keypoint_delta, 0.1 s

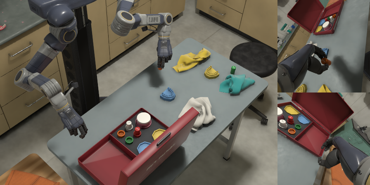R -266 1380 1015, 1 100 0, 74 0 -67, 38, tips 15 20 124, 24 74 125, 6 73 125, -10 40 66, -22 39 60. L 119 1422 1492, 0 100 0, -2 0 100, 19, tips 15 -29 124, 24 -63 125, 6 -62 125, -10 -42 56, -22 -41 51. Base. Camera 2353, 0 74 67, 100 0 0

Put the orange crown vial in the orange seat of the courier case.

R500501500496499503503499497t500500500m500500500r500500500l500500500 L483495465501501484500500514t501490497i499506498m500506497r500500500l500500500 B500500500
